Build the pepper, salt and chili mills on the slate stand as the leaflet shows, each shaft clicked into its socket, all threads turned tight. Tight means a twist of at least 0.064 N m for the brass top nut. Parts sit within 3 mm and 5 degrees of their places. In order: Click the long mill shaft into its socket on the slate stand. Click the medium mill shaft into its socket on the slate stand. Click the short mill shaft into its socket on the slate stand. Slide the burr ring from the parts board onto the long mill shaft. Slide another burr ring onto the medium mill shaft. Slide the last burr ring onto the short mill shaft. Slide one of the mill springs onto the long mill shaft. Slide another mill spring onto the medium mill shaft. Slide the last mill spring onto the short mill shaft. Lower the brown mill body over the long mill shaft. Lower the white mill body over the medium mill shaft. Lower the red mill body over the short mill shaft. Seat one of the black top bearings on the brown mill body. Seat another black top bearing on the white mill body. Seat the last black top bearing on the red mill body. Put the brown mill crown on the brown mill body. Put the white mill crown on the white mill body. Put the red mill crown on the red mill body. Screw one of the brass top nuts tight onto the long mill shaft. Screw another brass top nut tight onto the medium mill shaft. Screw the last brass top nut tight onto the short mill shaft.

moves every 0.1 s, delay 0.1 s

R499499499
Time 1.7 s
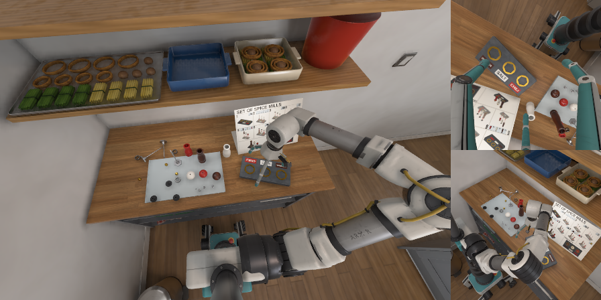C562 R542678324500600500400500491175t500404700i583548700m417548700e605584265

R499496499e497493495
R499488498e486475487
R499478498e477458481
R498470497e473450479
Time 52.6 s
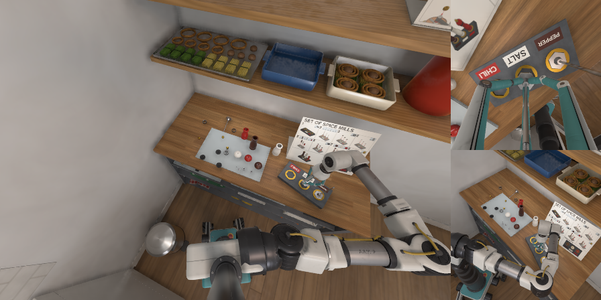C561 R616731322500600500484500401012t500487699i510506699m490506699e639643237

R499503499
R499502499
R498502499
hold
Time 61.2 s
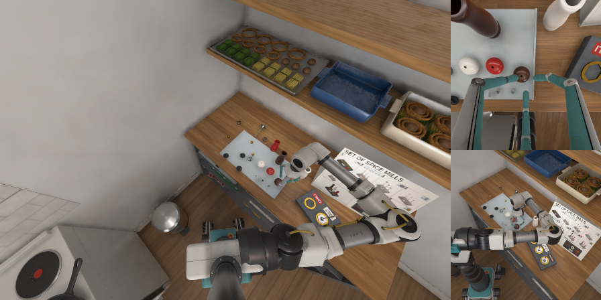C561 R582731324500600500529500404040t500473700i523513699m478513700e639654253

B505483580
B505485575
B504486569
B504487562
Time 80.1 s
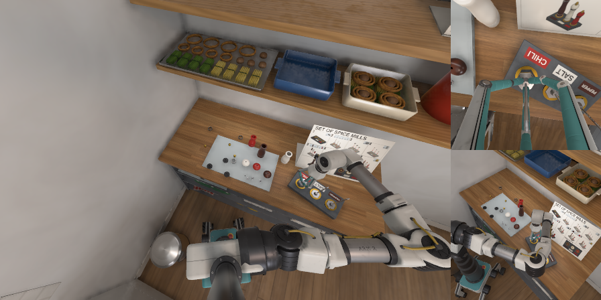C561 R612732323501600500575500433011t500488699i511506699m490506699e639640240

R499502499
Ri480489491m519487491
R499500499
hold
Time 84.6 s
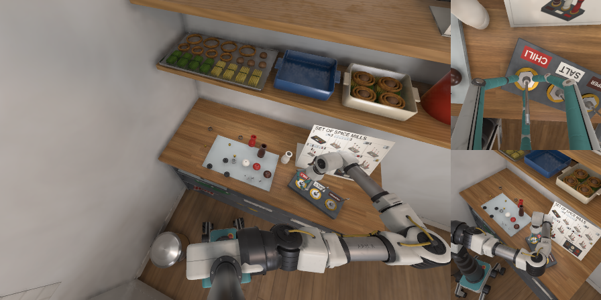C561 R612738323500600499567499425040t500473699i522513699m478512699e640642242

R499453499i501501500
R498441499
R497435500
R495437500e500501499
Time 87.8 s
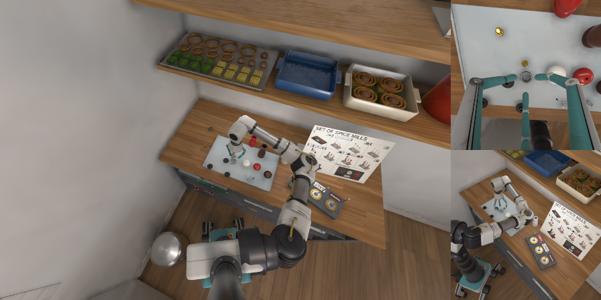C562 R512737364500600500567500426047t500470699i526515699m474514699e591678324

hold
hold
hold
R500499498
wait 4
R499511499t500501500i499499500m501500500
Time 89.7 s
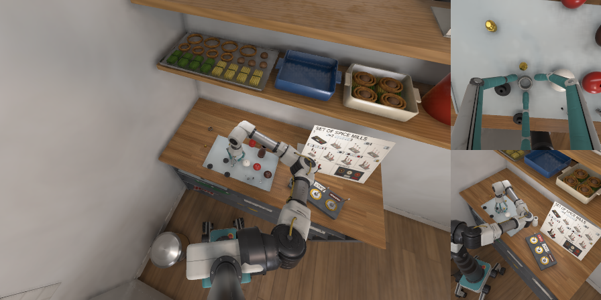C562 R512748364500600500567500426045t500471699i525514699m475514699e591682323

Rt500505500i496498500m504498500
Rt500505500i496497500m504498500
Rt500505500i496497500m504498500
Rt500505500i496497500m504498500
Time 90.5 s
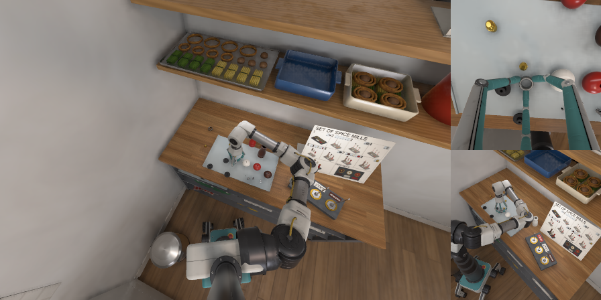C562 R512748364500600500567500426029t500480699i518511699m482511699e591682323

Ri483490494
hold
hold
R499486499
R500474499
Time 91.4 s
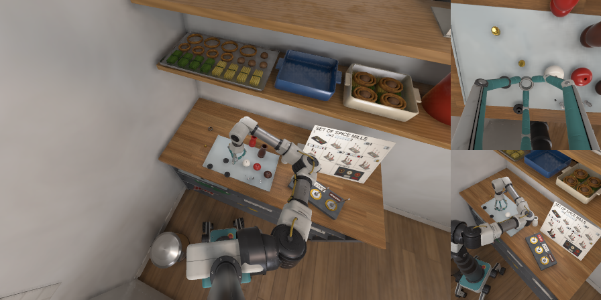C562 R515737363499600500566501425028t500481699i518511699m482511699e593679323

R550472472
R556474469500502500500
R559478468499502499500
R559480467499502499500
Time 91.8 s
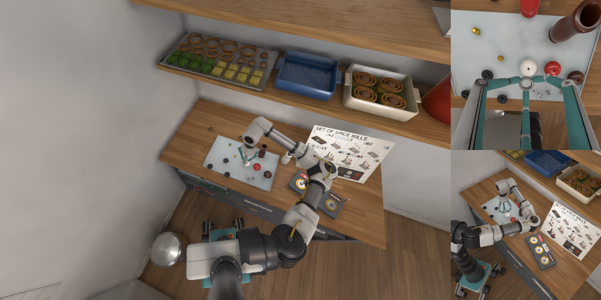C562 R529729355499600501565501424028t500481699i518511699m482511699e606674315

R559482467499502499500
R559482467499502500500
R559482467499502500500
R559481467499502500500
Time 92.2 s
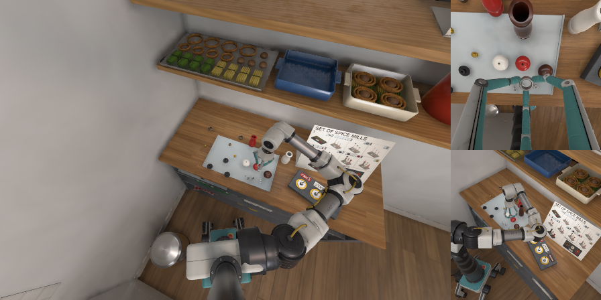C562 R551722343499600500563501422028t500481699i518511699m482511699e622669298

R559480467500503499500
R558480467
R558479468500503499500
R558479468
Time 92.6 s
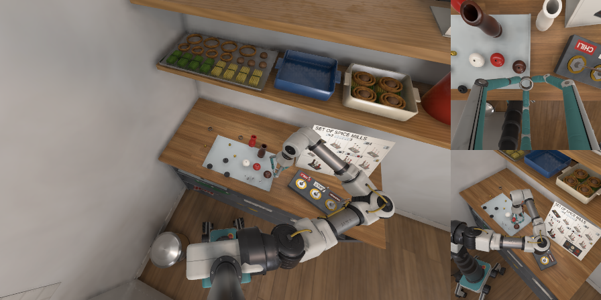C562 R569717334499600500561501421028t500481699i518511699m482511699e635660276

R558478468499503500500
R558478468499503500500
R558477468e504473428
R558476468500503499500
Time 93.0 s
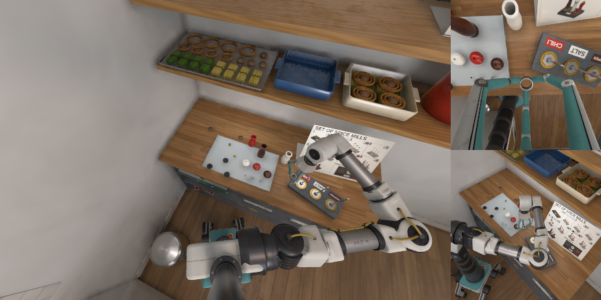C561 R591709322499600500558500419028t500481699i518511699m482511699e640650252

R558476468
R557476468500502499500
R558477468499502500500t500511497i484489494m517491494
R558478468499502500500e489490451
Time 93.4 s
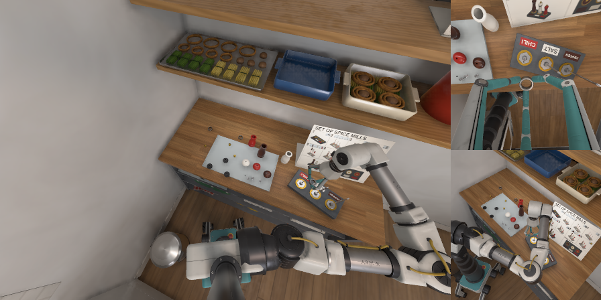C561 R609703313500600500556500417028t500481699i518511699m482511699e639642230

R559481468e488492456
R559483467500502499500e488495460
R558487467500502499500e488495465
R555491469500502499500e489496470
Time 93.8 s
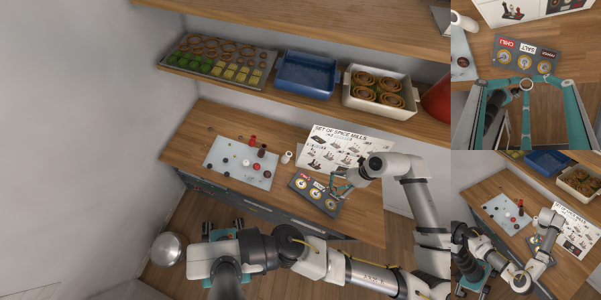C561 R629696302499600500555500416028t500481699i518510699m482511699e635639215

R545497474e492499479
R533500481
R518502489
R508503495
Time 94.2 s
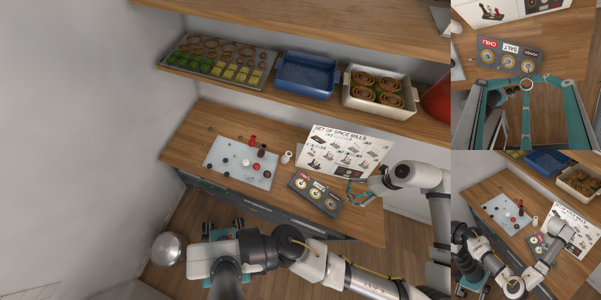C561 R647695293499600500553500415028t500481699i518510699m482511699e631638206

R501504499
R499504500
R498503500
R498502500
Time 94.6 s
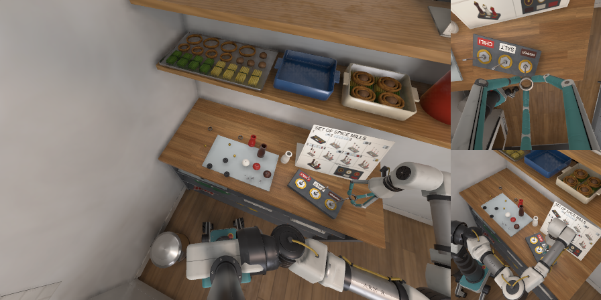C561 R648696292500600500553500415028t500481699i518510699m482511699e631638205

Ri482490494m517490494
R498500500
hold
hold
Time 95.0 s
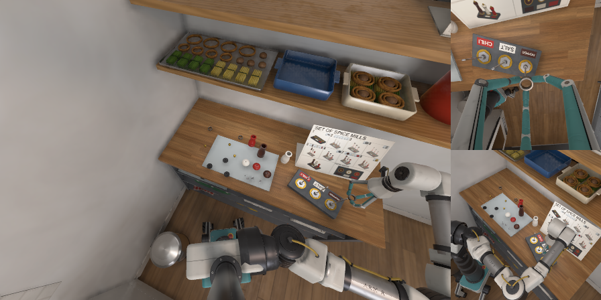C561 R648697292500600500553500415028t500481699i518511699m482511699e631638205

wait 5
R498505502
R498512503
R498525503
R499536502
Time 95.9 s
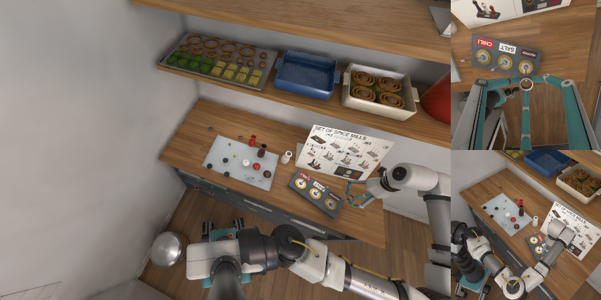C561 R648699292500600500553500415028t500481699i518511699m482511699e631638205

R499548501e501509499
R499556500e502512500
R498561500e503513502
R499561500e504512505
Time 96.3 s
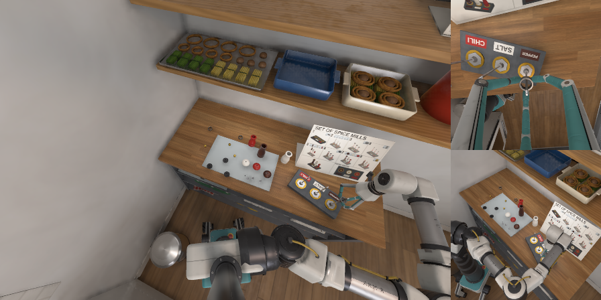C561 R648714293500600499553499415028t500481699i518511699m482511699e631640205

R498555499e504510507
R499547500
R498534500
R499522500
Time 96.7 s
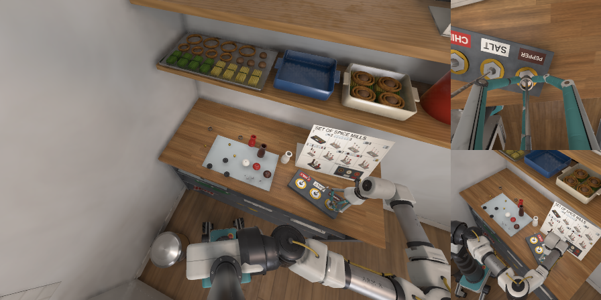C561 R648735293500600499553500415028t500481699i518511699m482511699e632644206

R499510499
hold
hold
Ri483489493
hold
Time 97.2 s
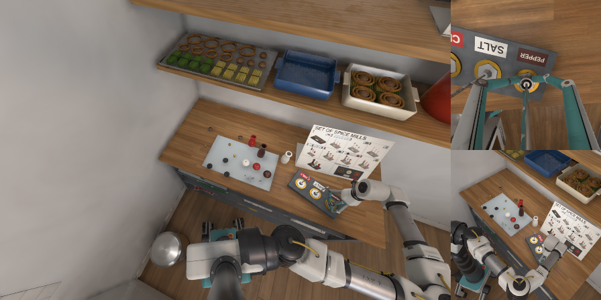C561 R648740293500600500553500415028t500481699i518511699m482511699e633644207

hold
hold
R499499500500501500500t500506498i492495497m509495497
Rt500501500i500500501m501500500
Rt500499500i501500500m499501500
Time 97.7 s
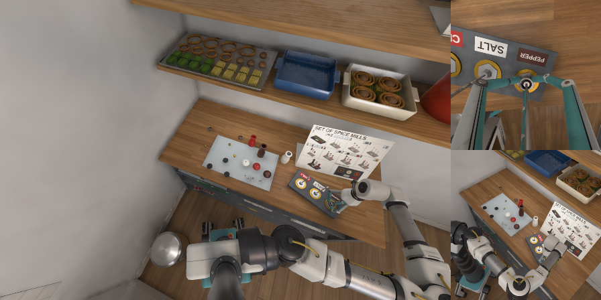C561 R648740293500600500553500415028t500481699i518511699m482511699e633644207

R498497500t500498500i501501500m499501500
R498485500t500498500i501501499m498501500
R499471500t500498500i502501500m498501500
R499452500t500494500i505503500m495502500e497496494
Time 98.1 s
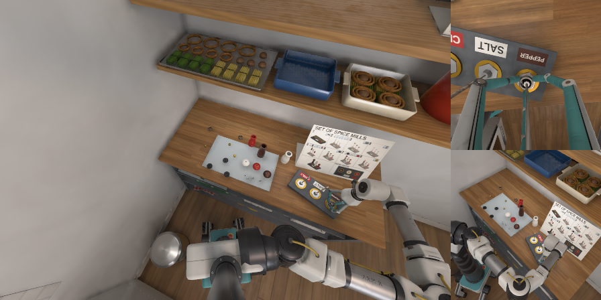C561 R648739293500600499552499415033t500478699i520512699m480512699e632644207

R499440499500499500500t500494500m496502500e497495494
R498431500e498495497
R498429500t500498500e499492500
R497433501500499500500i501500500e500492503
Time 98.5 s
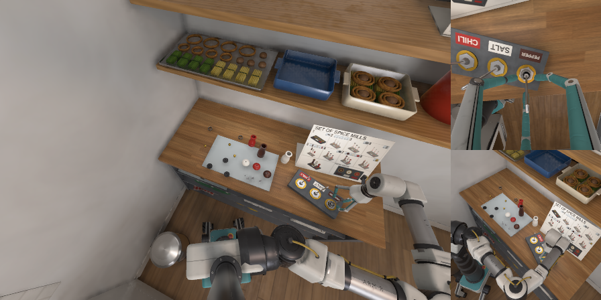C561 R648721293500600500553500415044t500472699i525515699m475514699e631642205

R494440503500498500500e502492508
R486453510500496500500e505495515
R476465519499494500500
R463480529499492500500
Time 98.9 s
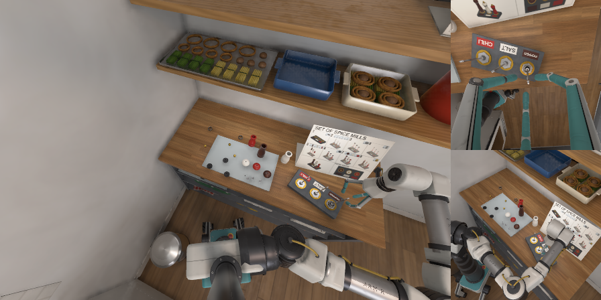C561 R646700294500600500555500416046t500471699i525515699m475514699e631639206

R452491536499491500500
R445501540500490500500
R442508540500491500500
R441513539500491500500e512513549
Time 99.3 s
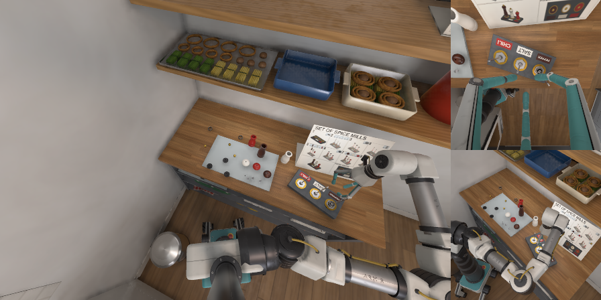C561 R632695305500600499563499422046t500471699i525515699m475514699e635639218

R440516538500491500500e511517551
R440517536501491501500e508520553
R439518534501490501500
R438518532501490501500
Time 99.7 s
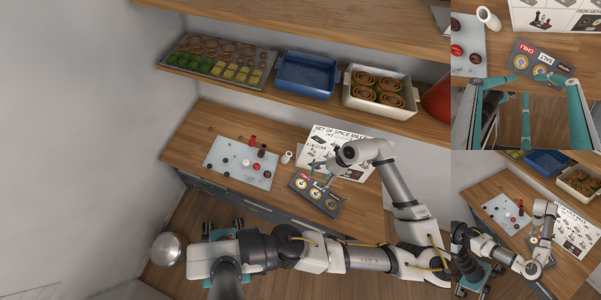C561 R613700318501600499571499429046t500471699i525515699m475514699e640644235

R437518529500490500500
R436517528500490500500
R436516527500490500500
R435516526501489500500
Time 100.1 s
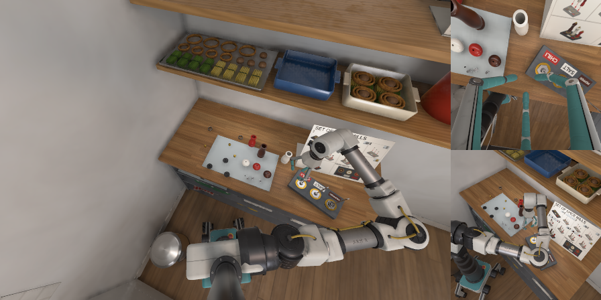C561 R595706327500600499578499437046t500471699i525515699m475514699e639652257

R435516525501489500500
R435516525501488501500
R436516526500488501500e471522560
R437516529500488500500e468520558
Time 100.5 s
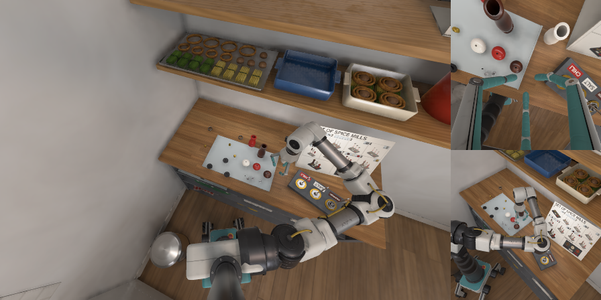C562 R571713338500600500586500449046t500471699i525515699m475514699e633661280

R438516532500488500500
R441516536501488500500
R444516540501488500500
R449516545501488500500
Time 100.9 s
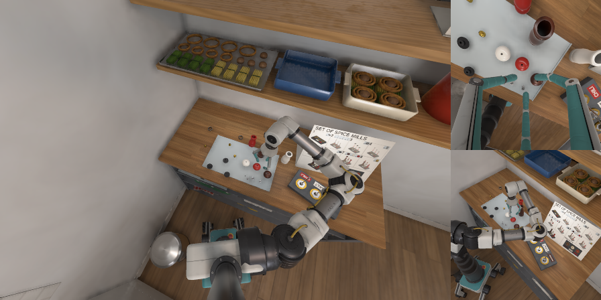C562 R550719349500600499592499462046t500471699i525515699m475514699e620668301

R453516549501488501500
R458516553501489501500
R463517556501490501500
R470517560501491500500
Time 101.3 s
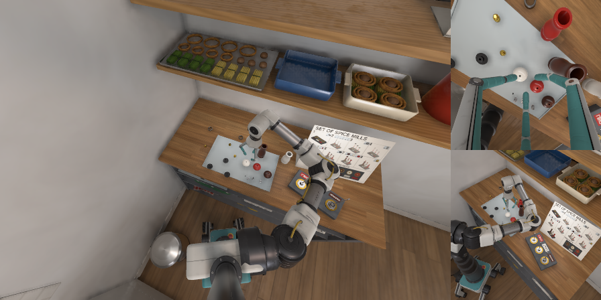C562 R536724363500600499596500474046t500471699i525515699m475514699e605672316

R475517563501491500500
R482518564501491500500
R488518565502492500500
R495518564502493500500
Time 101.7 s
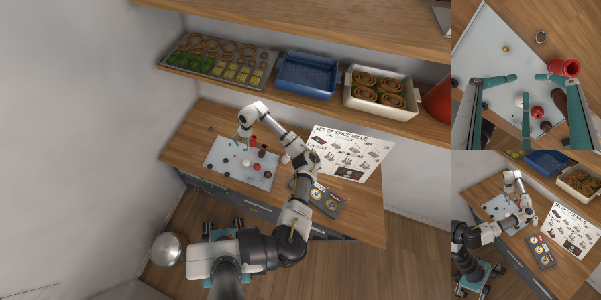C562 R526730384500600498599500484046t500471699i525515699m475514699e589673326

R501517561502494500500
R504514550
R505510537502497500500
R504506520
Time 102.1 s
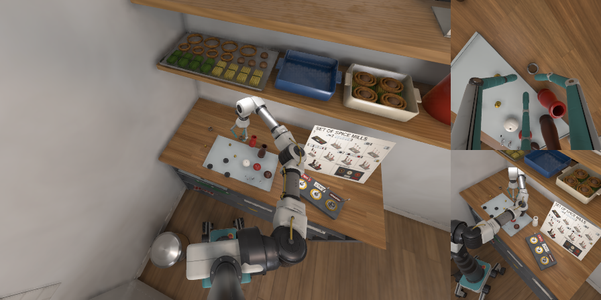C562 R525737405500600499600500493046t500471699i525515699m475514699e573671333

hold
hold
hold
hold
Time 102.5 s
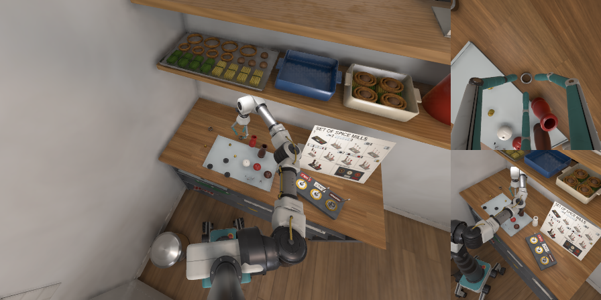C562 R526740413500600500600500495046t500471699i525515699m475514699e570670334

hold
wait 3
R500498498
hold
hold
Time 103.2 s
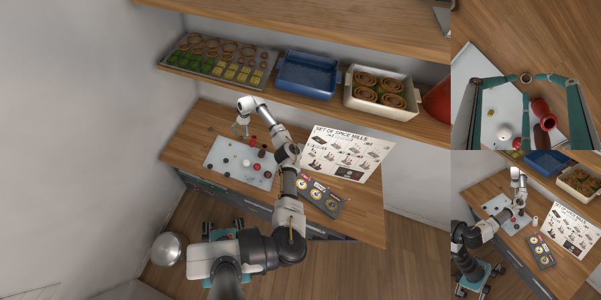C562 R526739413500600500600500495046t500471699i525515699m475514699e570670334

hold
hold
R500510498t500502500i497498500m503498500
R500521498t500506499i492495498m508495498
R500528498t500500501i500500501m499500500
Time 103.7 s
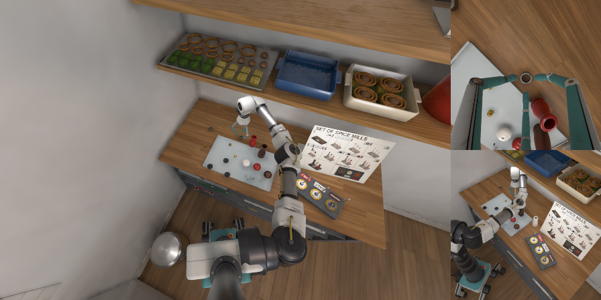C562 R526741413500600500600500495042t500472699i524514699m477513699e570670334

R500525498t500498501i503502501
R499515499
hold
hold
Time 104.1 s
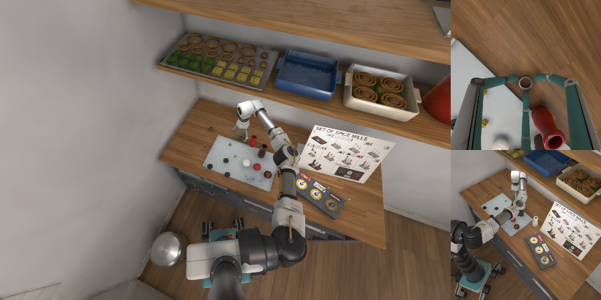C562 R527749412500600500600500495044t500472700i525514700m475514699e570674333

R499499498
hold
hold
Rt500506500i495497500m504498501
hold
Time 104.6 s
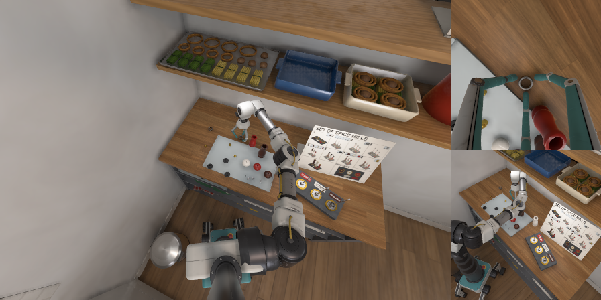C562 R527749412500600500600500495044t500472700i525514700m475514699e570674333

Rt500506500i495497500m504498500
Rt500506500i495497500m506497500
Rt500506500i495497500
Rt500500499i499500500m505497500
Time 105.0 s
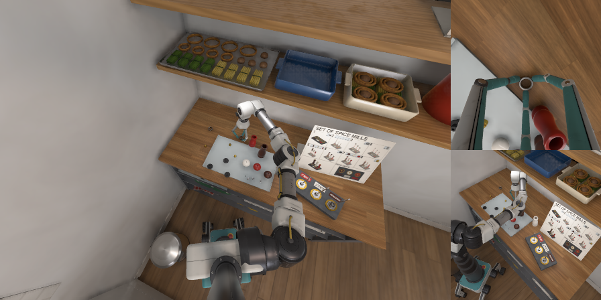C562 R527749412500600500600500495031t500479700i519511700m480511700e570674333

Rt500505498i493495497m507496497
Rt500511497i486491495m513492495
Rt500512497i486492495m512493495
hold
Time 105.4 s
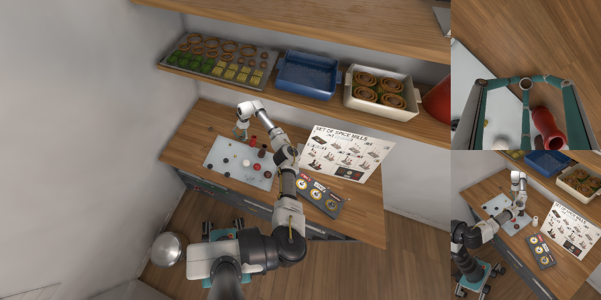C562 R527749412500600500600500495029t500480699i519510700m482510700e570674333

Rt500510497
hold
hold
R499486499
R499475498
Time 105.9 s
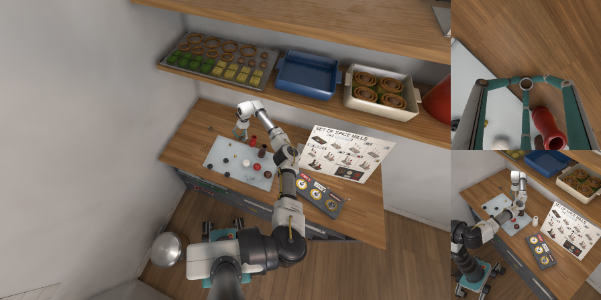C562 R527749412500600500600500495028t500481699i518511700m482511699e570674333

R499468495
R499470488500501500500
R498473474
R497475459499502500500
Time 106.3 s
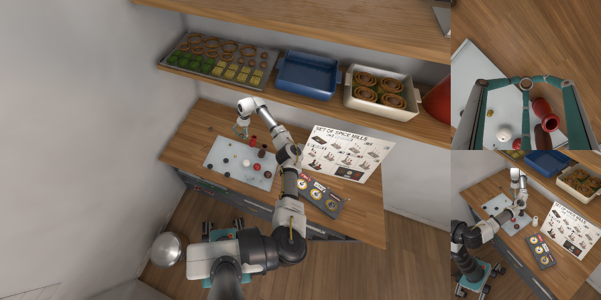C562 R527740410500600500600500494028t500481699i518511700m482511699e572671333

R498476445
R501477437499502500500i486491495m513492496
R505479433t500512496i484490494m515491494
R509481432499502500500t500513496i483489493m517490494
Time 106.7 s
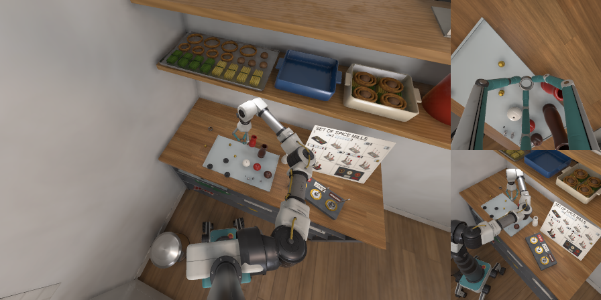C562 R526733396500600500600500492028t500481699i518511700m482511699e585671329

R514482433499502500500t500514496i482488493
R520483435499503500500
R528483439
R536483443499503500500
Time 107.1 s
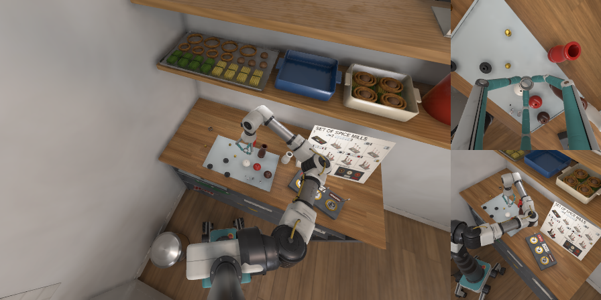C562 R531727371500600501599500490028t500481699i518510699m482510699e600671320

R543483448
R548483453499503500500
R552483458
R554484461499503500500
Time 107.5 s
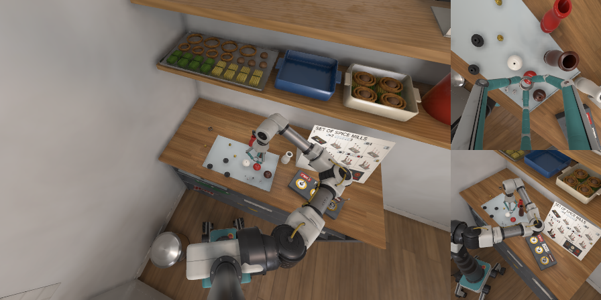C562 R546721354500600501599501487028t500481699i518510699m482511699e616669307

R557484465
R558483467499502499500
R558481469499502499500
R558480469499502499500
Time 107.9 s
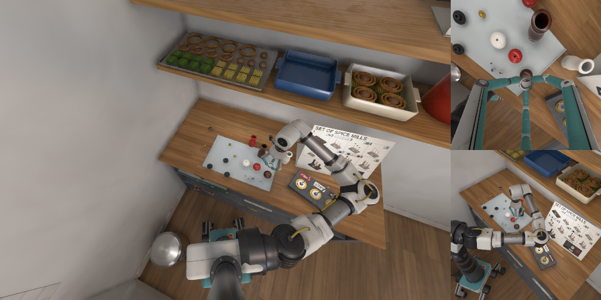C562 R565716342500600501599500484028t500481699i518510699m482511699e629663288

R558479469499502500500
R558478469499502500500
R557477469499502500500
R556477469500502499500
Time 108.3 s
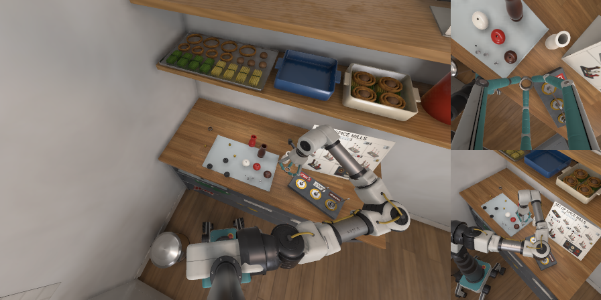C562 R585709332500600500598500482028t500481699i518510699m482511699e638656266

R556478468500502499500
R556479467500502499500
R557481466499502500500e499480436
R558484466499502500500e495482442
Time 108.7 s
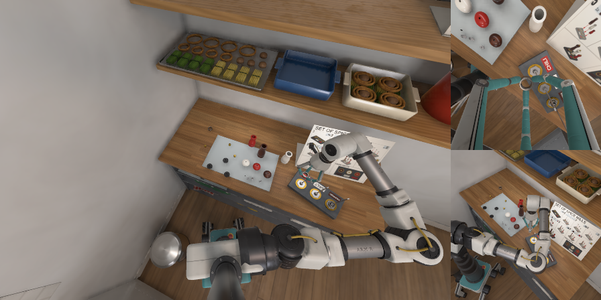C561 R604702322500600500598500480028t500481699i518510699m482511699e640647245

R556489467e493486445
R554493469500501499500e491487453
R543496475500501499500e492491463
R532498482e494494474
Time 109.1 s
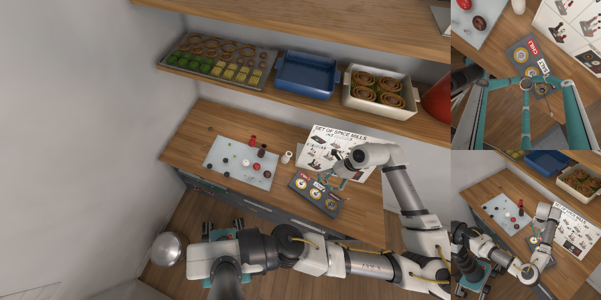C561 R624699311500600500598500478028t500481699i518510699m482511699e638641226

R518501489e497499486
R508503495
R501504498
R499503500
